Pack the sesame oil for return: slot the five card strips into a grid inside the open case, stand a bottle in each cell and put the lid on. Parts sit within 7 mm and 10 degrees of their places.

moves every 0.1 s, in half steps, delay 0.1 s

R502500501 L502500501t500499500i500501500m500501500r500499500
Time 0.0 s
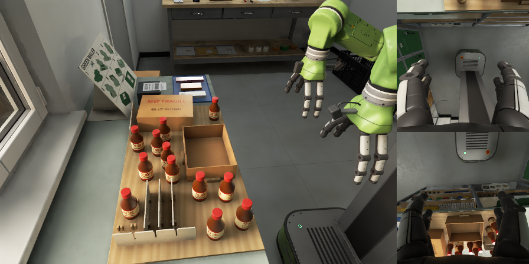C540 R587607418500600500508500400126t518426647i518574647m482574647r482426647e659567435 L589599350500600500492500600126t518574647i518426647m482426647r482574647e660564336

R491500502t500506500i500494500m500494500r500506500 L497500495500492500500t500494500i500506500m500506500r500494500
R474502505499500502500t500512500i500489500m500489500r500511500 L492502485500478500500t500488500i500512500m500512500r500488500
R449504510500502506500t500511500i500489500m500489500r500511500 L481506474500460500500t500489500i500512500m500512500r500488500
R427508516500504508500t500509499i500490499m500490499r500510499 L469510462500444500500t500491500i500511500m500511500r500489500
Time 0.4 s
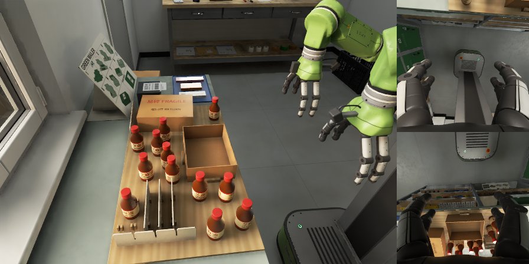C540 R583607419499600500508500400114t518435647i518565647m482565647r482435647e657567434 L588600348500600500481500598114t518565647i518435647m482435647r482565647e659564336

R407510521499504510500t500506500i500489500m500489500r500511500 L461512454500430500500t500494500i500511500m500511500r500489500
R394510522499504512500t500505500i500489500m500489500r500511500 L459512449500422500500t500495500i500511500m500511500r500489500
R387510524501504513500t500505500i500488500m500488500r500512500 L459512447499418502500t500495500i500511500m500511500r500489500
R387510524500504515500t500507500i500489500m500489500r500511500 L459510447498418501500t500493500i500511500m500511500r500489500
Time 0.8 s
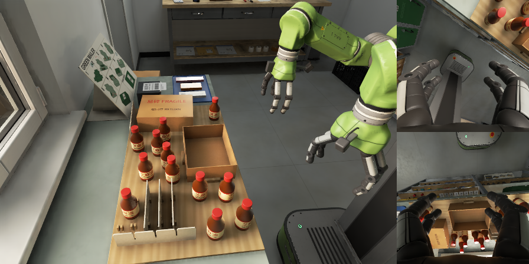C540 R563610423493600499505500400093t518443647i518552647m482552647r482448647e642571432 L579602338501600501434500576092t518556647i518448647m482448647r482552647e652567336

R389510524500504515500t500508500i500489500m500489500r500511500 L459510447498418501500t500492500i500511500m500511500r500489500e463498491
R389510524500504515500t500508500i500488500m500488500r500512500e456504500 L461510447499418502500t500491500i500512500m500512500r500488500e462492487
R398508523500504515500t500508500i500488500m500488500r500512500 L461510447499418502500t500491500i500512500m500512500r500488500e460494487
R413506519499504512500t500509500i500488500m500488500r500512500e462494502 L459510447498418501500t500491500i500512500m500512500r500488500e459492484
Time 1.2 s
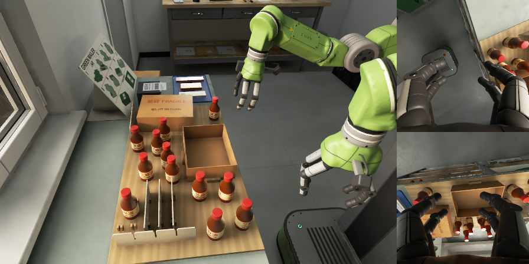C540 R538613428484599500502500400069t518453647i518538647m482538647r482462647e625571432 L570605326500600500403500524068t518546647i518462647m482462647r482538647e644568334

R435504515499504510500t500509500i500488500m500488500r500512500 L459512447498418501500t500492500i500512500m500512500r500488500
R458502509t500511500i500488500m500488500r500512500 L459512447499418502500t500489500i500513500m500513500r500487500
R480500505t500512500i500487500m500487500r500513500e485496500 L461512447499416502500t500488500i500513500m500513500r500487500e452510478
R495498503t500512500i500488500m500488500r500512500 L459510447499418502500t500488500i500511500m500511500r500489500
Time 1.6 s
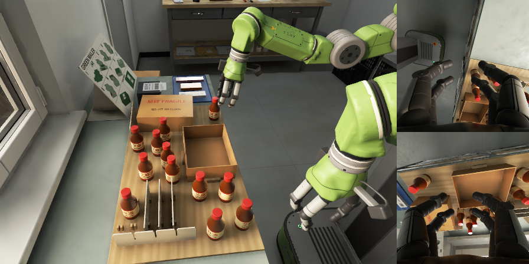C540 R526614431480598500500500400043t518465647i518524647m482524647r482476647e614569433 L561608315501600500407501464042t518534647i518476647m482476647r482524647e634568330

Rt500512500i500494500m500494500r500506500e496524499 L461510447498418501500t500487500i500506500m500506500r500494500
Rt500513500i500496500m500496500r500504500e496524499 L461510447498418501500t500487500i500504500m500504500r500496500
Rt500501499i500496499m500496499r500504499 L459512447499416502500t500495498i500508497m500508497r500492497
Rt500508497i500485494m500485494r500515494 L457512446499418502500t500488495i500521491m500521491r500479491
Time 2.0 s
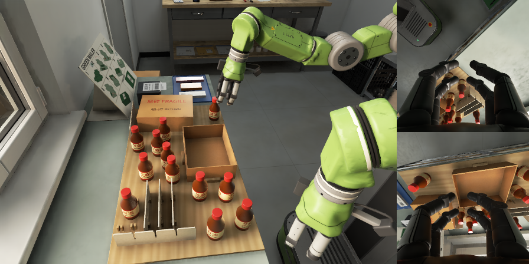C540 R525614431480598500500500400019t518481647i518516647m482516647r482484647e613571433 L552611303501600500444501417017t518518647i518485647m482485647r482515647e624569325

Rt500504500i500499500m500499500r500501500 L462510452498424501500t500497499i500502499m500502499r500498499
Rt500503501i500503501m500503501r500497501 L468508458498432501500t500490497i500509496m500509496r500491496
Rt500502502 L476504468499448502500t500504503i500488505m500492503r500508503
Rt500501500 L485502481499466502500t500503503
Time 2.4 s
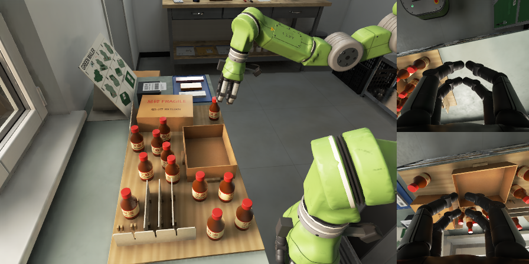C540 R525614431480598500500500400012t518484647i518512646m482512646r482488646e613571433 L543613293501600500494500400000t518510644i518496643m482494644r482506644e614570319

L495500490499482502500t500504503
Li500496501
hold
hold
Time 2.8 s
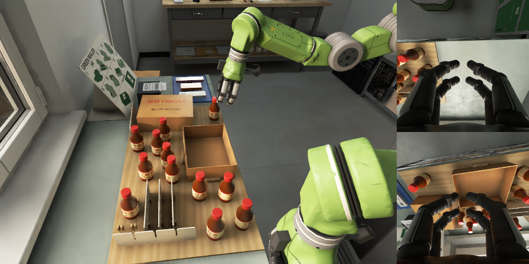C540 R525614431480598500500500400012t518485646i518514646m482514646r482486646e613571433 L542614291501600501506500400013t518515647i518486647m482486646r482514646e612569317

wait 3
R504498501 L504496501
hold
L504498501
hold
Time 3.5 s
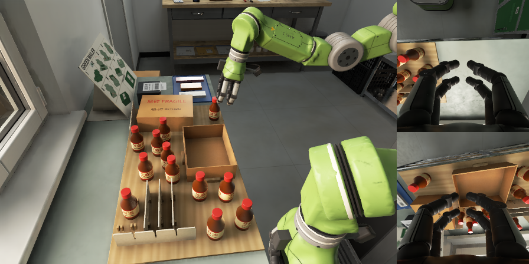C540 R525614431480598500500500400013t518485646i518514646m482514646r482486646e613571433 L542614291500600500506500400013t518515647i518486647m482486646r482514646e612570317

hold
R502500501
R502510501e498516499 L501510502e499508502
R502526501e496534499 L503526503e499524502
R504538501e498542499 L504536501e499538502
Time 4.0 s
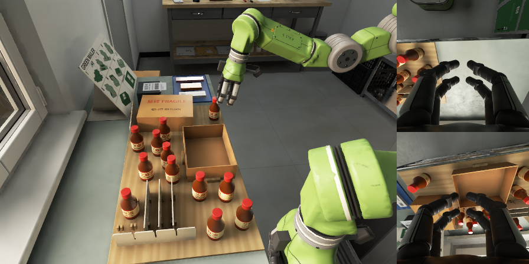C540 R526616431480598500500500400013t518485646i518514646m482514646r482486646e613572433 L542616291500600500506500400013t518515647i518486647m482486646r482514646e612570317

R502534501e498538499 L502534501e498536501
R502524501e498524499 L502522501e498524499
L502508501
hold
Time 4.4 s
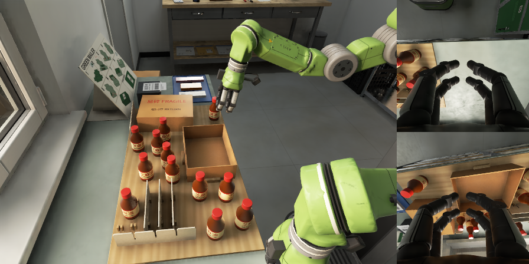C540 R525622431480598500500500400013t518485646i518514646m482514646r482486646e613580433 L542622291500600500506500400013t518515647i518486647m482486646r482514646e612577317

hold
hold
hold
B501499500
